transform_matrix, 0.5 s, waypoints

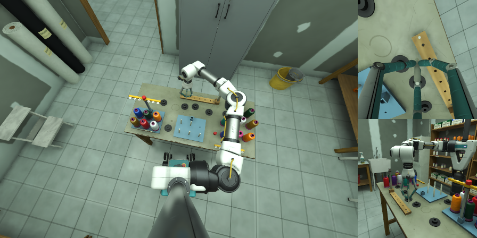R 663 -46 88, 1 0 -100, 40 -92 1, 7, tips 0 -10 198, 7 4 199, -9 6 199. Base. Camera 75 -2 1038, 36 1 -93, 3 -100 0
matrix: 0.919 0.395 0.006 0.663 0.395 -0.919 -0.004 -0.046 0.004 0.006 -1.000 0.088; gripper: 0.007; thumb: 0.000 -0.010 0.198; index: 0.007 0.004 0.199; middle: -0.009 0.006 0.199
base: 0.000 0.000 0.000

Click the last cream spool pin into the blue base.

matrix: 0.919 0.395 -0.001 0.482 0.395 -0.919 -0.003 -0.134 -0.002 0.002 -1.000 0.111; gripper: 0.000; thumb: 0.000 0.001 0.195; index: -0.008 -0.005 0.192; middle: 0.006 -0.003 0.193
